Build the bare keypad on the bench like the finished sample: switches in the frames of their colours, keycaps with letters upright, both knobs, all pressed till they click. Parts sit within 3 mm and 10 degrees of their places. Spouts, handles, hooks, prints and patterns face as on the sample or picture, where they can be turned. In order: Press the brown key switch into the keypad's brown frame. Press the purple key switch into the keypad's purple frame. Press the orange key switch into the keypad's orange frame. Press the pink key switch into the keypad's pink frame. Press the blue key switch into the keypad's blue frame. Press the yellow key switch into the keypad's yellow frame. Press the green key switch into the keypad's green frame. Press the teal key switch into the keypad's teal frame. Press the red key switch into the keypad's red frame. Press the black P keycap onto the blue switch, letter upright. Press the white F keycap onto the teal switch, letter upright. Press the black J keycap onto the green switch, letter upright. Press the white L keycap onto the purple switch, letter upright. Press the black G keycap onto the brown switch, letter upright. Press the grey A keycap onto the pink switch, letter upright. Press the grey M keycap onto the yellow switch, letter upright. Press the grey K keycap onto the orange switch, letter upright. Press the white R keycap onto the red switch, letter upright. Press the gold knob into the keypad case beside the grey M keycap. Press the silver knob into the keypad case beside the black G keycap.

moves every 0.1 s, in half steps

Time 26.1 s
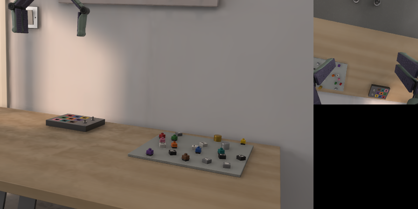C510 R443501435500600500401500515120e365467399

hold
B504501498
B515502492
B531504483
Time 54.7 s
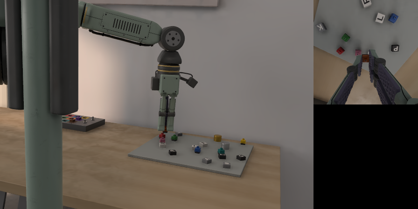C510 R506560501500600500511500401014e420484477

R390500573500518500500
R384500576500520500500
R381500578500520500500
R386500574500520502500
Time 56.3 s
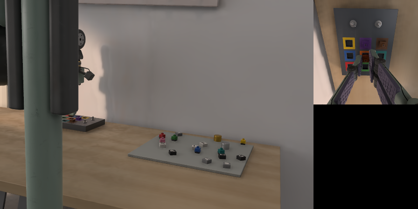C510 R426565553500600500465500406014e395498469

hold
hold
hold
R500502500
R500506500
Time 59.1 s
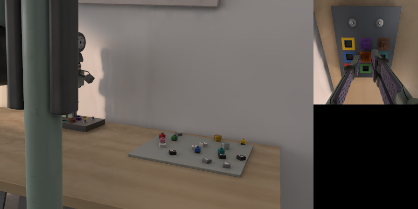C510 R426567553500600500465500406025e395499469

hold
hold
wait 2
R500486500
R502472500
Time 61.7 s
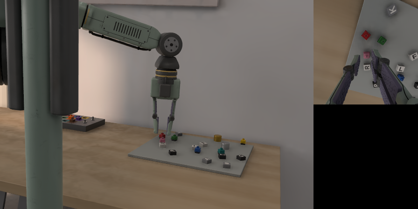C510 R506564505500600500600500496025e423483477

R504510499
hold
hold
hold
R500506500
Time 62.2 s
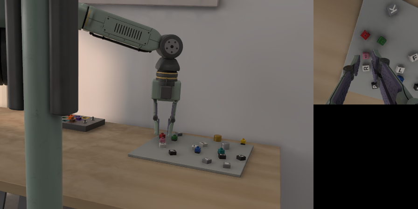C510 R507565505500600500600500498025e424483477

R500512500
R498516500500498500500
R498518500
R500516500
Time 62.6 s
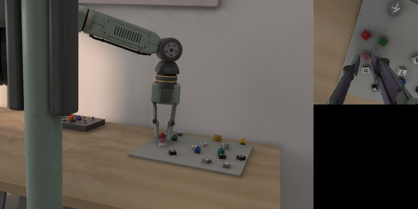C510 R507568505500600500600500499025e424484478

R502512500
hold
R500502500
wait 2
R500500500500500500475
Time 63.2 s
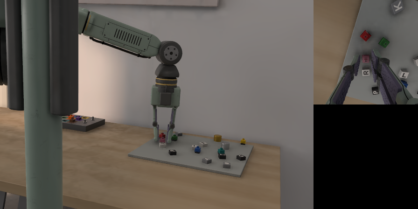C510 R507570505500600500600500499025e424485478

hold
hold
hold
hold
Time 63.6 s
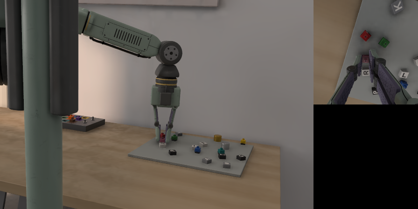C510 R507570505500600500600500499014e424485478

hold
hold
hold
hold
hold
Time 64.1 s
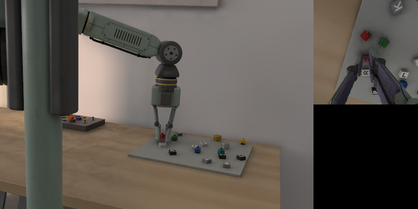C510 R507570505500600500600500499014e424485478

R500484500
R498470502
R487454506500502500500
R472452513500504500500
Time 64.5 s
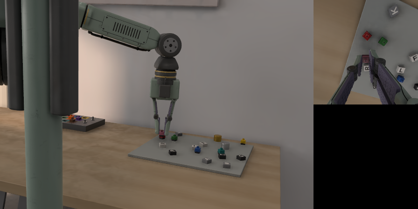C510 R505563505500600500600500498014e423483477

R447466524500506500500
R423484535498508500500
R402498546498510500500
R386500554500512500500
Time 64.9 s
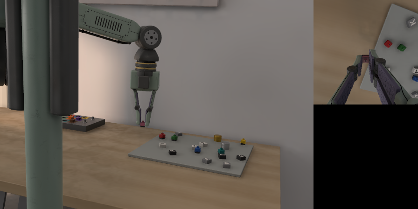C510 R488560513500600500600500491014e412481473

R384500554500512500500
R384500554500512502500
R380502556500514502500
R382502556500514500500
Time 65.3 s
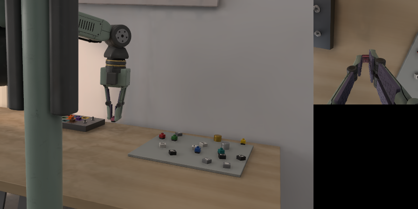C510 R465560524500600499598500482014e399483467

R380500556502512500500
R380500556502512500500
R382500554500514502500
R382500556500514502500
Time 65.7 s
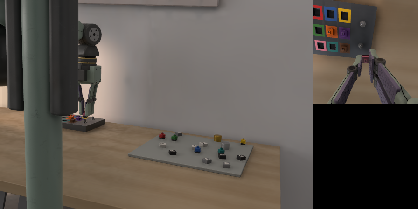C510 R443560534500600499597499474014e390486463

R389502553502512500500
R393506549502512500500
R410516541502510502500
R432524532500508502500
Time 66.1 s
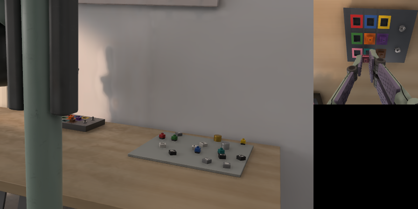C510 R419562545500600500594500466014e387491461

R464526518
R483520510
R496510503
hold
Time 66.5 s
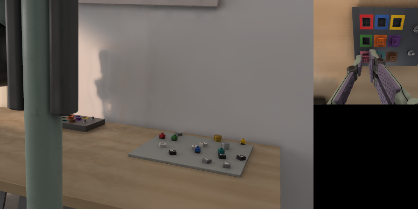C510 R416566547500600499594500465014e387494462

hold
hold
R502502500
R502506500
R500510500
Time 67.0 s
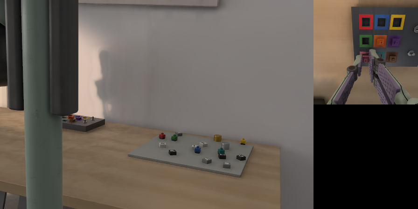C510 R416566547500600499594500465014e387494462

R500510500
R500510500
R500510500
R500508500
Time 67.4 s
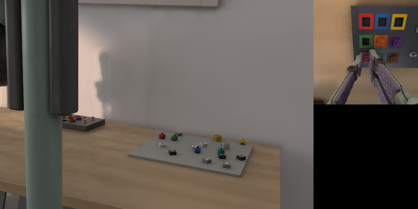C510 R416568547500600500594500465014e387495463

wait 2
R500514500
R500518500
R500524500
R500528500
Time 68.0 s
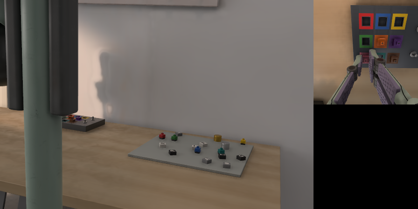C510 R416568547500600500594500465014e387495463

hold
hold
R500518500
R500510500
R500502500
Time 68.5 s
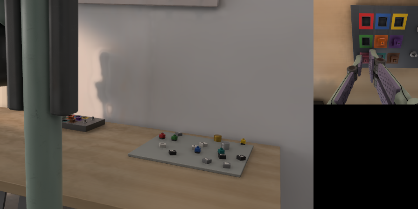C510 R416568547500600500594500465014e387495462

R500498500
R500496500
hold
hold
R500496500500500500511
